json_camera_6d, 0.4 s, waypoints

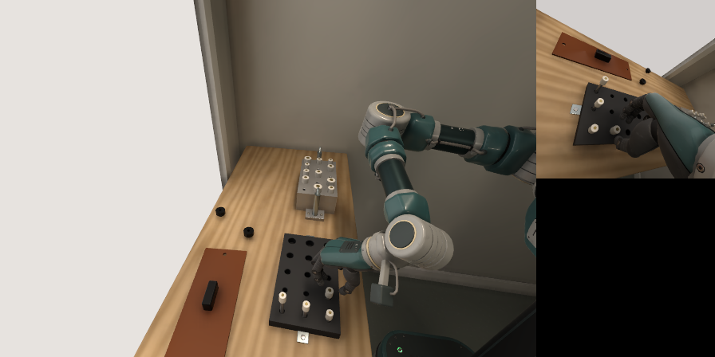R 140 228 545, 1 81 59, -81 -34 48, 31, tips 15 24 124, 24 70 125, 6 70 126, -10 40 66, -22 39 60. Base. Camera 1439, -1 -81 -59
{"arm": {"position": [0.140, 0.228, 0.545], "rotation": [-0.585, 0.485, -0.651, -0.811, -0.339, 0.476], "gripper": 0.031, "thumb": [0.015, 0.024, 0.124], "index": [0.024, 0.070, 0.125], "middle": [0.006, 0.070, 0.126], "ring": [-0.010, 0.040, 0.066], "little": [-0.022, 0.039, 0.060]}, "base": [0.000, 0.000, 0.000]}

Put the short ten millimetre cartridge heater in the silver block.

{"arm": {"position": [0.139, 0.237, 0.553], "rotation": [-0.587, 0.487, -0.647, -0.810, -0.338, 0.480], "gripper": 0.021, "thumb": [0.015, 0.029, 0.124], "index": [0.024, 0.065, 0.125], "middle": [0.006, 0.064, 0.126], "ring": [-0.010, 0.041, 0.065], "little": [-0.022, 0.039, 0.060]}, "base": [0.000, 0.000, 0.000]}
